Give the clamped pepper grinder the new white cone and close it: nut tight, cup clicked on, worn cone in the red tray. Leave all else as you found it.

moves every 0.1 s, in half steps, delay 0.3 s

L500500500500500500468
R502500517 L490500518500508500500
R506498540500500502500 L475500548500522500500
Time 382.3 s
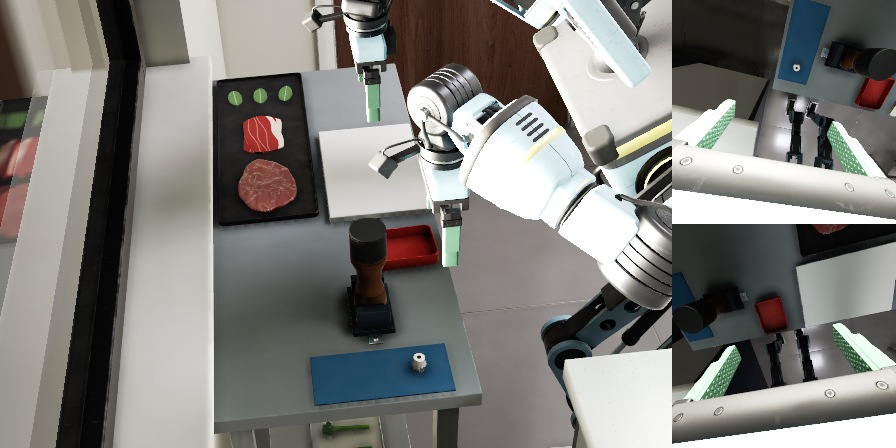C541 R494736602501600501490499600110e530698668 L517732511500600500490500599110e574706468

R506496559 L465502568500532500500
R505498562 L462504574500534500500
R507498561 L460508569500534500500e453486549
R508498557 L461510567500534500500
R508498559e520502551 L463514568502534500500
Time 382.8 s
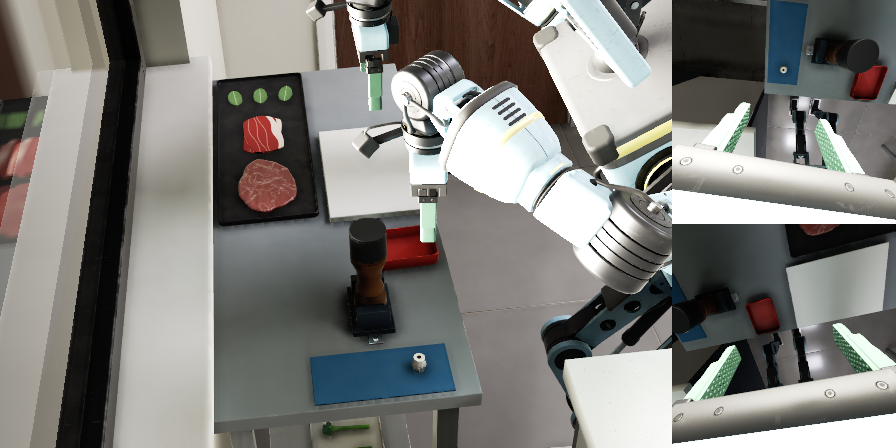C541 R496736613500600500490500600110e532699678 L511733524500600500510500599078e565703476

R507498561 L465520568502534500500
R507496561 L466528564500534502500
R508498559500500500500 L466536560500534502500
R508498559 L470548555502534500500e466516536
R508498559 L476558546502534500500
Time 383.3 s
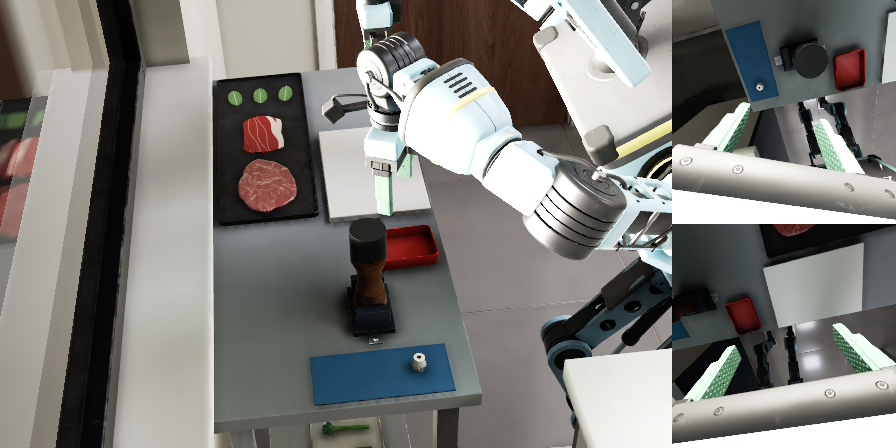C541 R498735629500600500490500600110e536701692 L501737542500600500542500591078e552703489

R508496559 L483566533500534500500
R508496559e526508540 L489572522500534502500
R505498544 L494556511500524502500
R502500519 L498524502500510500500
hold
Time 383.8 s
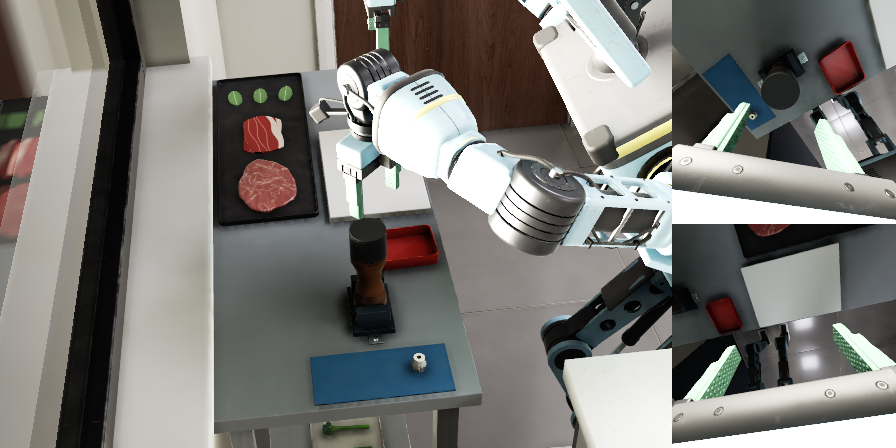C541 R500734644500600500490500600110e541704702 L495752553501600500566500575078e545708496

L500500500
R500500500
L494512499
L483530494
L483546492
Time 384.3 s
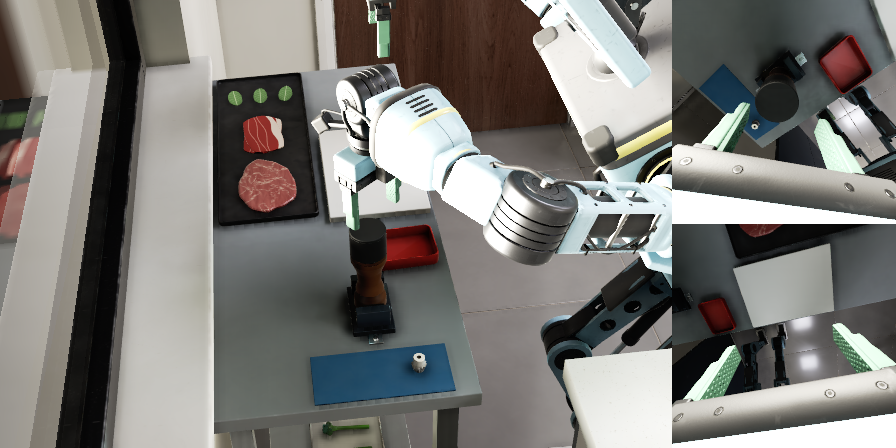C541 R500734648500600500490500600110e544704706 L494757553500600500572500570078e543712496

L493552496e495520493
L498552500502500500500e498516491
L500550500
L500540500
L500518500
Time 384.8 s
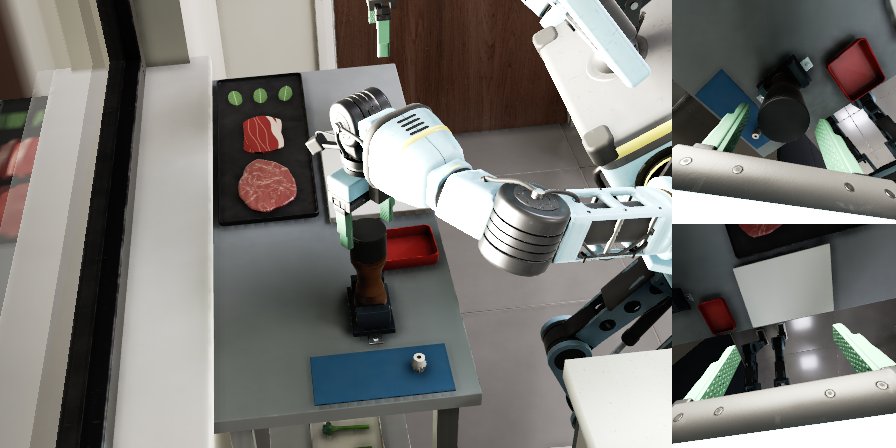C541 R500734648500600500490500600110e544704706 L491768553500600500572500570078e542717495

hold
L500500500500500500460
L500500500500500500460
L500500500500500500460
L500500500500500500460
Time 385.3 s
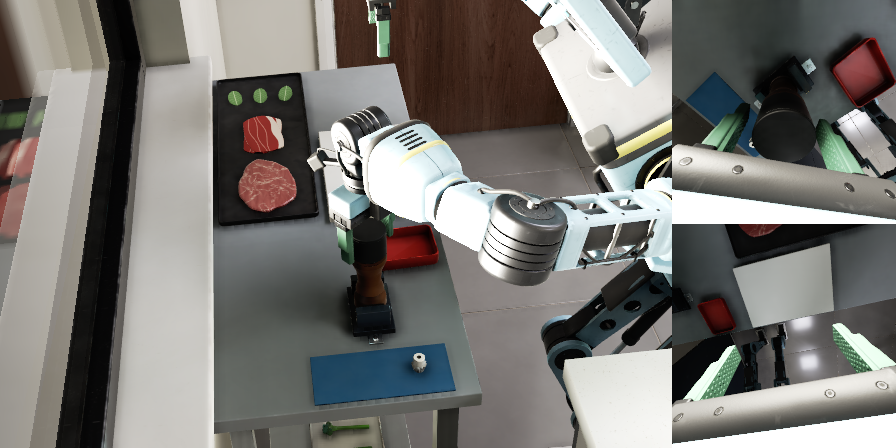C541 R501734648500600500490500600110e544704706 L491774552500600500572500570074e541719494

L500500500500500500490
L500500500500500500490
L500500500500500500490
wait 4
L500472500
L500446500
L500432500
L499438496498502500500
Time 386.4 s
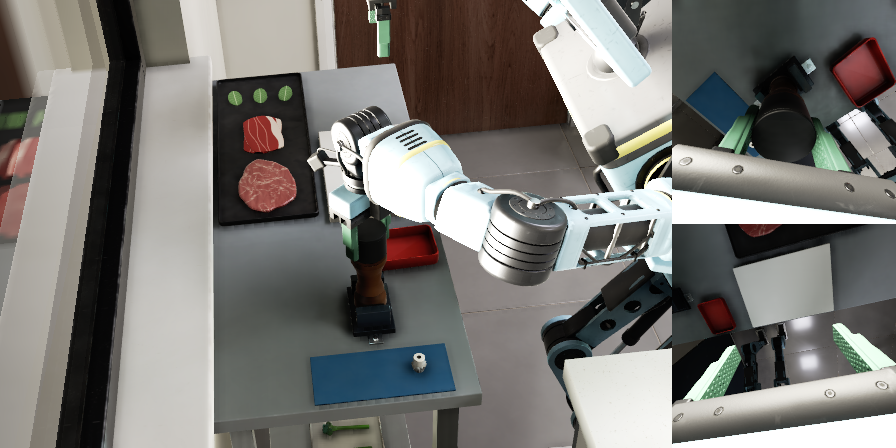C541 R500734648500600500490500600110e544704706 L491772552500600500572500570058e541719494

L484452468500510500500e511480496
L469472436500520500500e514492483
L461498416500526500500
L459520415500526502500
L462542420500526502500
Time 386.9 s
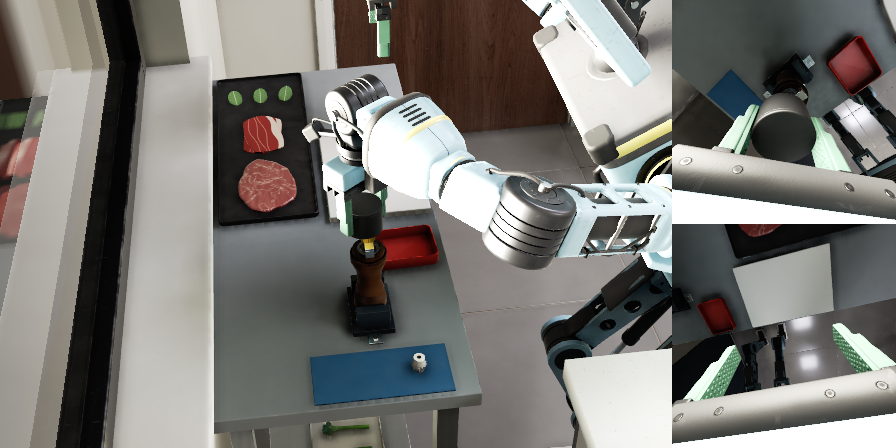C541 R501734648500600500490500600110e544704706 L489758548500600500575500566058e543714495

L466558429500526502500
L472574441500526500500e500538480
L478584452500526500500e497538485
L484592468500526502500e497544485
L489596477500526502500e497548487
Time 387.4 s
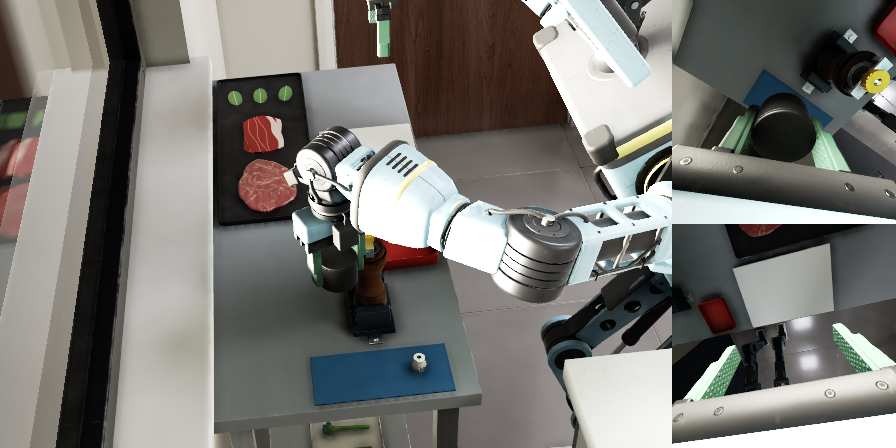C541 R500734648500600500490500600110e544704706 L479768527500600501589500545058e545721487

L493598486500526502500e498544491
L497594493500524500500e497542495
L498556498500514500500
L500520500
L500498500
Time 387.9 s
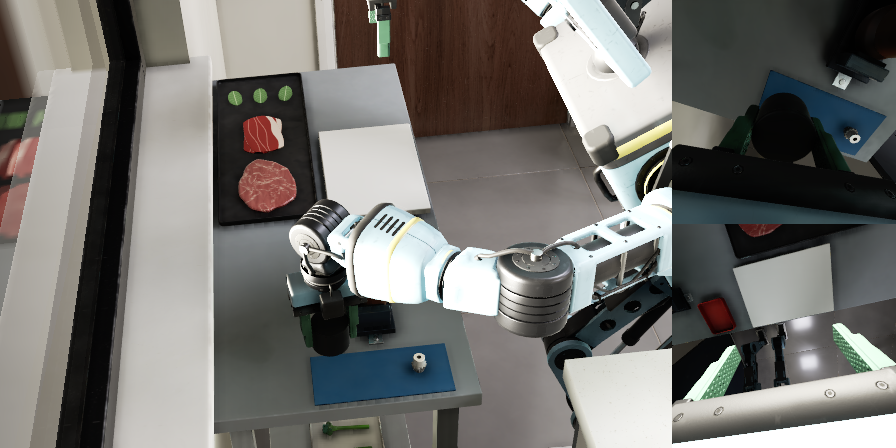C541 R500734648500600500490500600110e544704706 L476793520500600500598500521058e544733484

hold
hold
hold
L500528500
L500552500
L500550500
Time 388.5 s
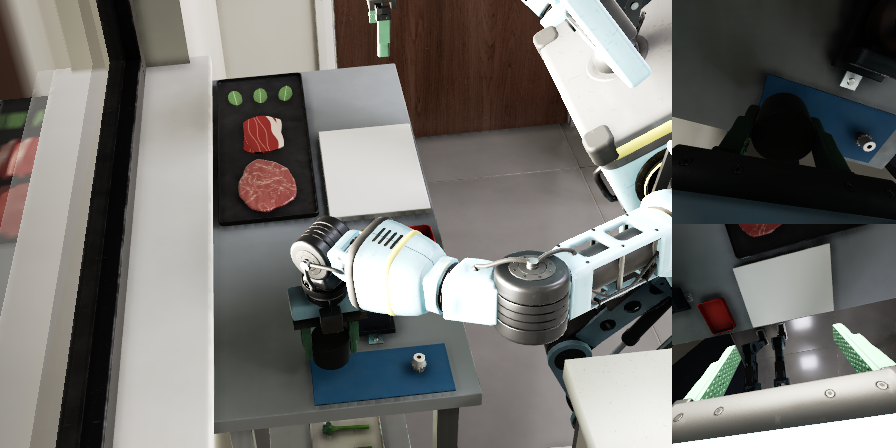C541 R500734648500600500490500600110e544704706 L476798519500600500598500518058e544736484

L500528500500502502520
L500512502
L500502500500500500500
L500500500
hold
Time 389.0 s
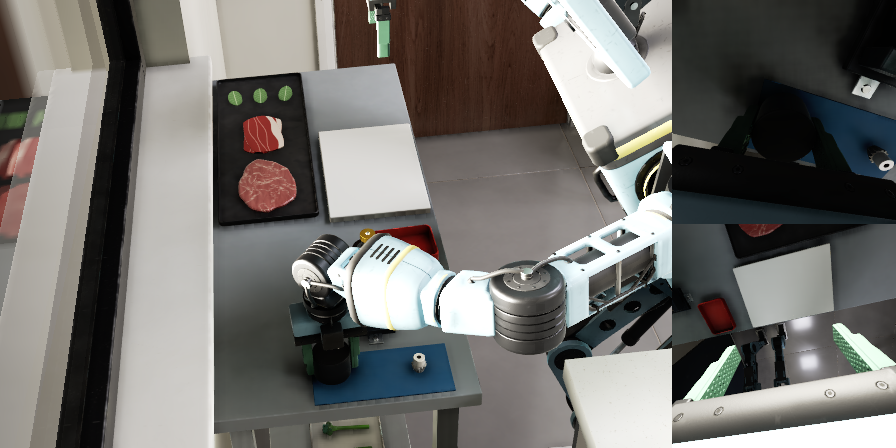C541 R500734648500600500490500600110e544704706 L476808519500600500599500517073e543741484

hold
hold
L500478500
L500456500
L500446500e504468499
L502446500500502500462
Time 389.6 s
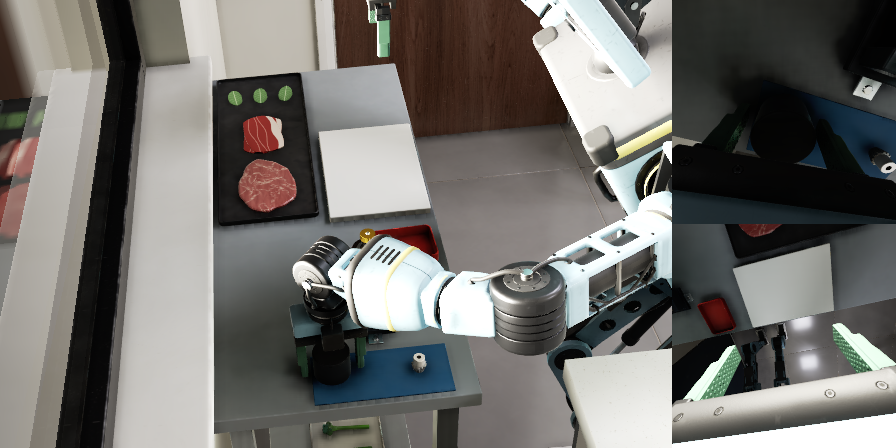C541 R500734648500600500490500600110e544704706 L476807519500600500599500517078e543740484

L502432502500514500500
L503420505500526500500
L505412513500530500500
L510414521500532500500e502456511
L516420532500532500500
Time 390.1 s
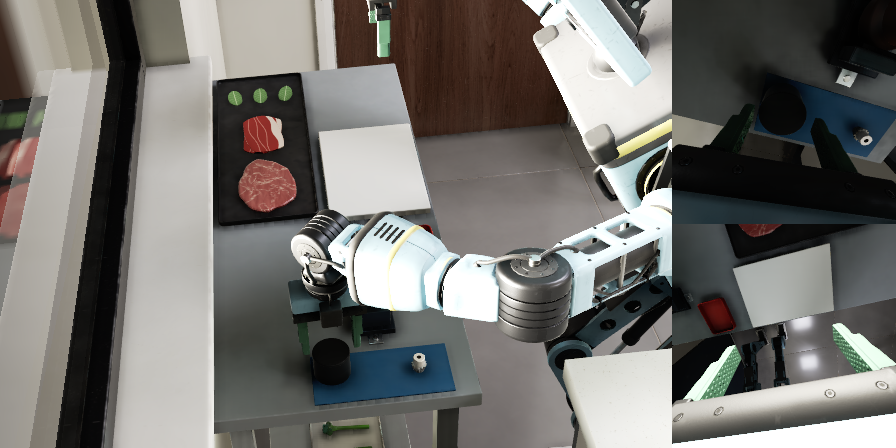C541 R500734648500600500490500600110e544704706 L476791520500600500599500510054e544732484

L521426543498532500500
L527438557498532500500
L531450566500530500500
L533464573500532498500
L537476576500532498500e490480527
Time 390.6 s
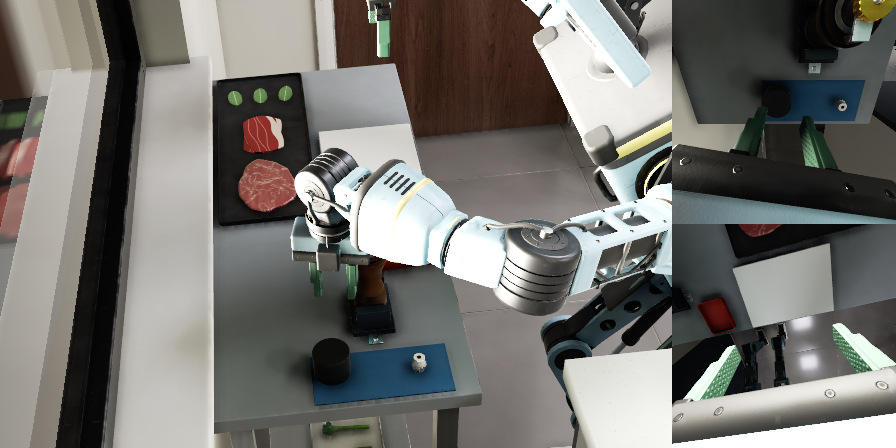C541 R501734648500600500490500600110e544704706 L480769528499600500598501480040e544722487

L538488580500532500500
L535494575500536500500
L522498548502558500500
L507500516502582500500e492508507
L500502498500592500500e496508501
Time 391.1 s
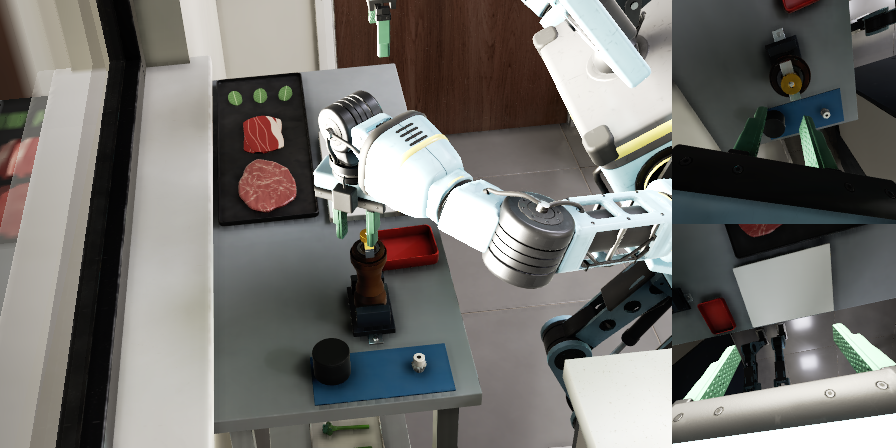C541 R501734648500600500490500600110e544704706 L490761549500600500587500451040e541718494

L500500498500594500500
L500500500500596500500e496514499
L498500500500590500500
L500500500502556500500
hold
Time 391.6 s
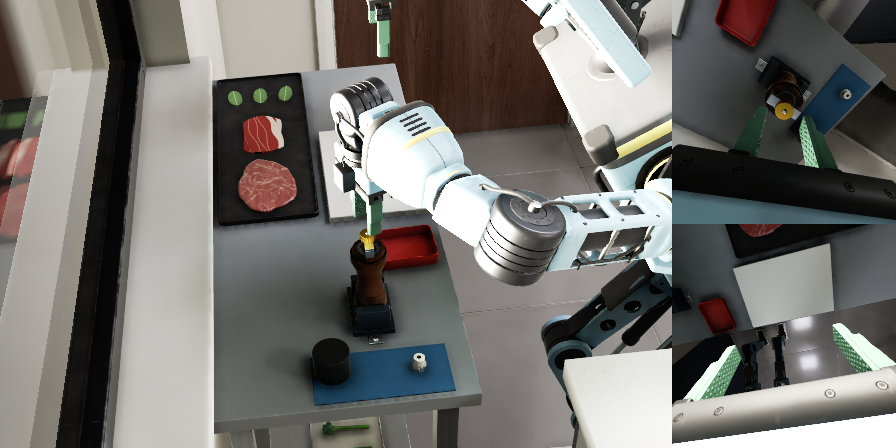C541 R500734648500600500490500600110e544704706 L492761552500600500527500404040e540721495

L500500500500502500500
hold
L500502500
L500514500e503498497
L500528498
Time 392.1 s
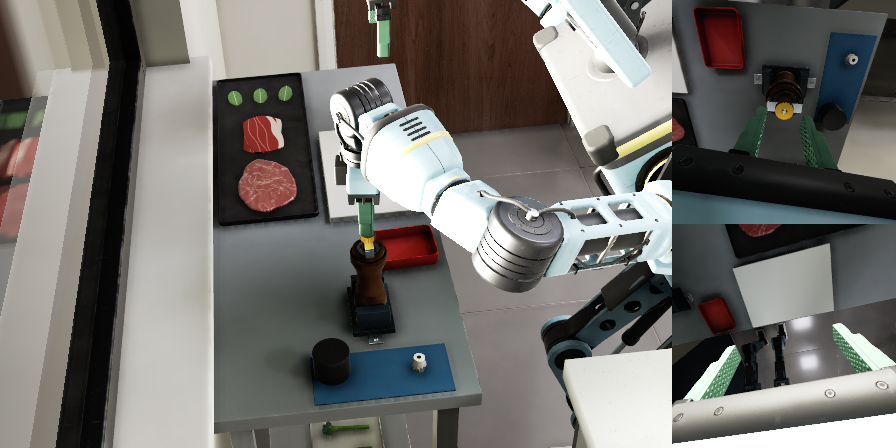C541 R501734648500600500490500600110e544704706 L492761552500600500493500400040e540722495

L500532498
L500530500
L500518500
hold
hold
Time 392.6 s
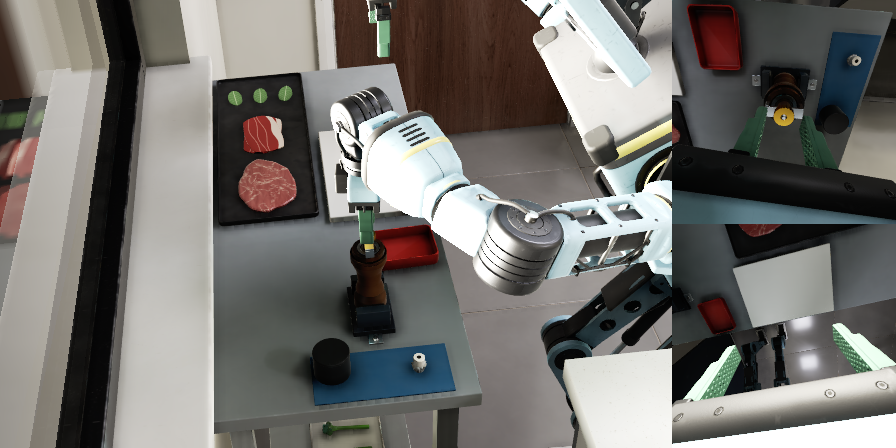C541 R501734648500600500490500600110e544704706 L492766552500600500494500400040e540724494

L500500500500500500460
hold
hold
L500500500
hold
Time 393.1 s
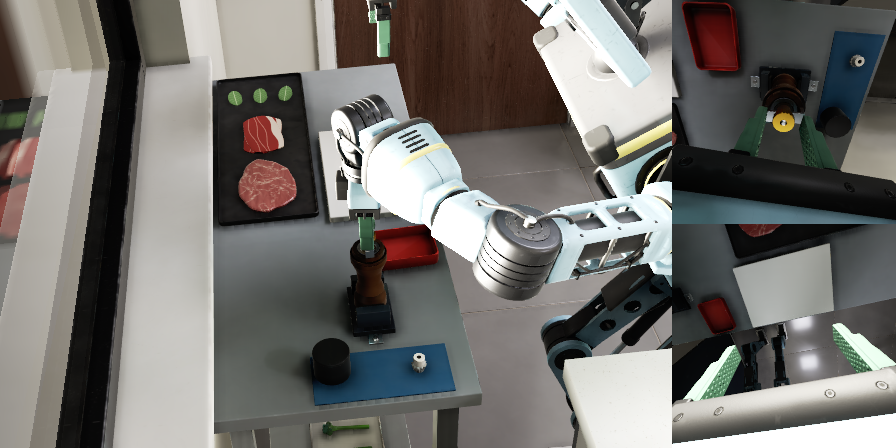C541 R501734648500600500490500600110e544704706 L492768552500600500494500400033e540725493

hold
L500500500500454500500
L500500500500408500500e502490500
L500500500498390500500
L500500500498388498500e503484503
L500500500500388498500
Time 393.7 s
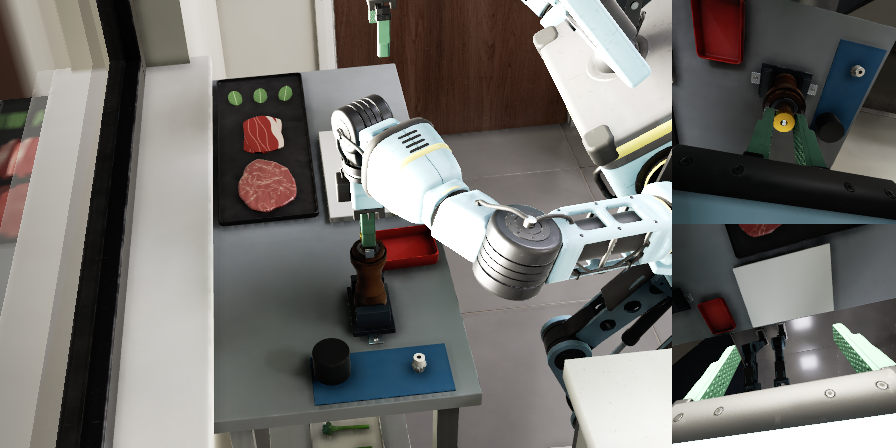C541 R500734648500600500490500600110e544704706 L492768552500600500517500401023e540725493

L500500500500388500500
L500500500498390500500e503482505
L500500500498390498500
L500500500500388498500
L500500500500388498500e506484501
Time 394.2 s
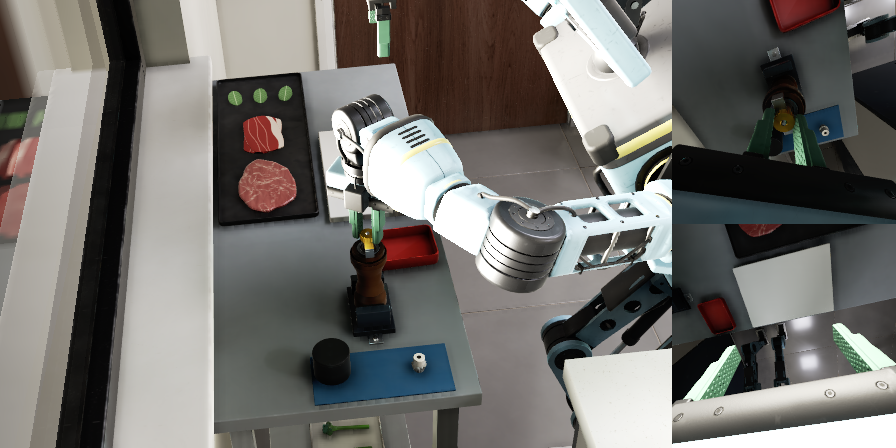C541 R500734648500600500490500600110e544704706 L492768552499600500594501466023e541722493

L500500500500388498500
L500500500500388498500
L502500500500390498500e505482503
L502500500500390498500
L502500500500388498500
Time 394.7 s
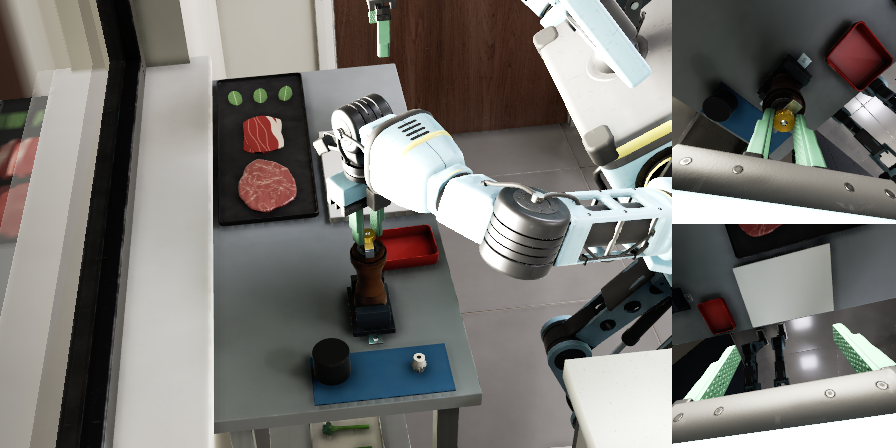C541 R501734648500600500490500600110e544704706 L492768552500600500577501564023e542717494

L502500500500388498500e505482505
L502500500500390500500
L502500500500390500500e507480506
L502500500500388498500
L502500500500388498500e506478510
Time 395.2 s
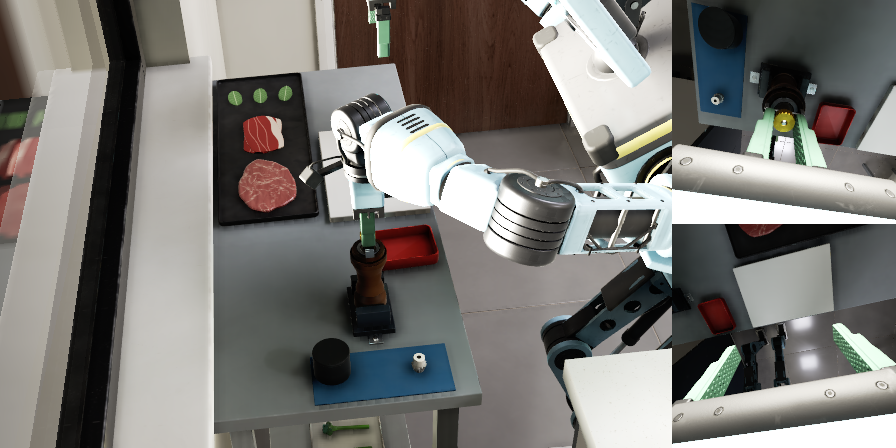C541 R500734648500600500490500600110e544704706 L492768552500600500473500596023e543712496

L502500500500390498500
L502500500500390500500
L502500500498388500500e508476512
L502500500498396498510
L500500500500436498500
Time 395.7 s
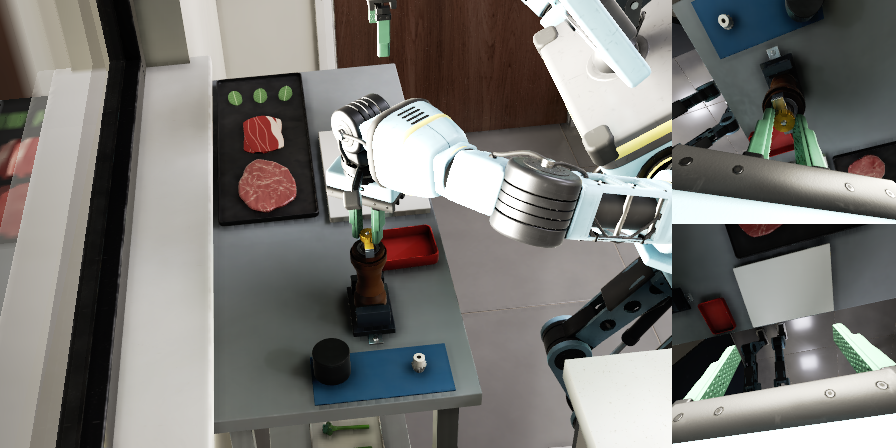C541 R500734648500600500490500600110e544704706 L492768552499600500403499525023e545706497

L500500500500476500500
hold
L500500500500508500500
L498498500500548500500e498506498
L498500500500590500500
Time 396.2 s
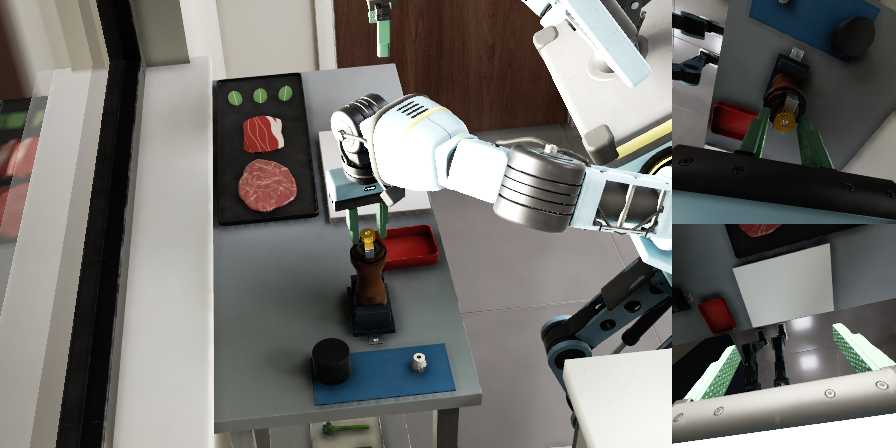C541 R500734648500600500490500600110e544704706 L492768552500600500403500475033e546704499

L500500500500608500500e494520489
L500500500502610502500
L500500500502610500500e494520490
L500502500500612500500
L500500500500612502500
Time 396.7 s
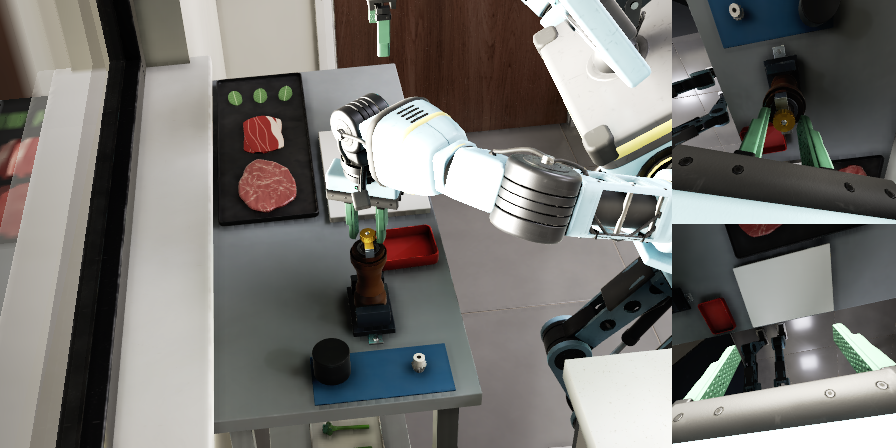C541 R500734648500600500490500600110e544704706 L492768552500600500413500549033e545708497

L500500500500610500500e495516495
L500500500500610500500
L500500500500612500500
L500502498500612500500e497514495
L500500500500610502500
